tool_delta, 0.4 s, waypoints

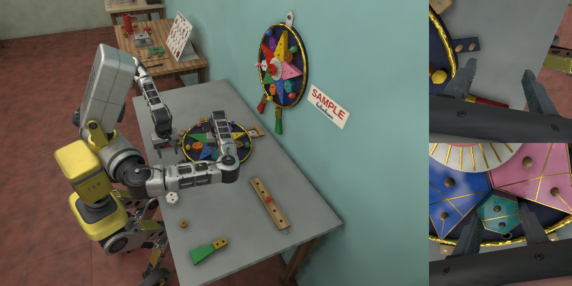R 18 873 804, 1 99 -16, 100 0 6, 47. L -212 805 754, 0 100 0, -94 0 -33, 62. Base. Camera 900, 0 70 71, 100 0 0

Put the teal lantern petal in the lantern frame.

R502500506500500501490 L500500501 B500500500
